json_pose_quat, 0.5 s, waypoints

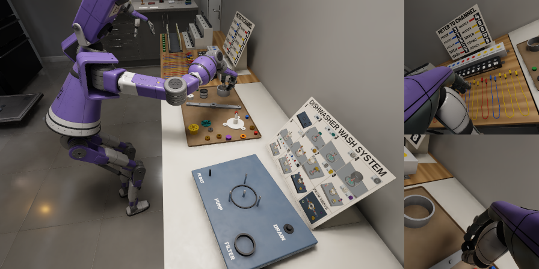R 668 -301 139, 0 0 -100, 99 -11 0, 17, tips 14 29 125, 24 60 126, 6 61 125, -10 42 56. L 419 238 333, 0 0 -100, -100 0 0, 96, tips 15 12 123, 21 -106 124, 4 -106 125, -13 -107 122. Base. Camera -31 -1120 730, 40 63 -66, 84 -54 -1
{"right": {"position": [0.668, -0.301, 0.139], "rotation": [0.001, 0.746, 0.666, 0.000], "gripper": 0.017, "thumb": [0.014, 0.029, 0.125], "index": [0.024, 0.060, 0.126], "middle": [0.006, 0.061, 0.125], "ring": [-0.010, 0.042, 0.056]}, "left": {"position": [0.419, 0.238, 0.333], "rotation": [0.000, 0.707, -0.707, 0.000], "gripper": 0.096, "thumb": [0.015, 0.012, 0.123], "index": [0.021, -0.106, 0.124], "middle": [0.004, -0.106, 0.125], "ring": [-0.013, -0.107, 0.122]}, "base": [0.000, 0.000, 0.000]}

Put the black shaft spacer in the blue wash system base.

{"right": {"gripper": 0.002, "thumb": [0.017, 0.039, 0.123], "index": [0.023, 0.054, 0.124], "middle": [0.006, 0.056, 0.124], "ring": [-0.010, 0.043, 0.056]}, "base": [0.004, -0.017, -0.063]}
